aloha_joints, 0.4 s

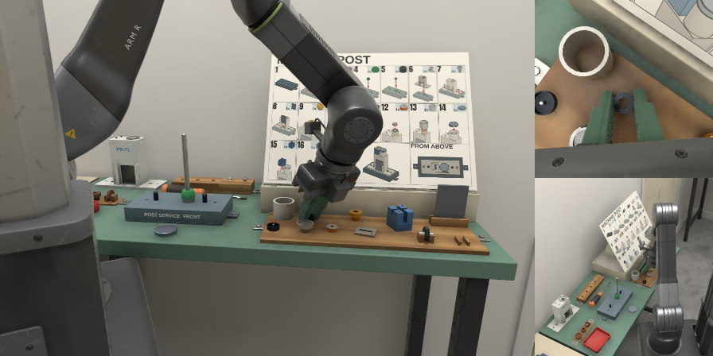R joints 89 41 89 33 58 62, 114 -451 24, 47 7 -88, 15 -99 0, 18. Torso joints 384. Camera -490 -96 303, 88 -39 -28, -40 -91 -1
[1.561, 0.719, 1.559, 0.581, 1.015, 1.081, 0.17, 0.384]

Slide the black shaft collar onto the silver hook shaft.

[1.534, 0.622, 1.585, 0.559, 1.075, 1.126, 0.09, 0.384]
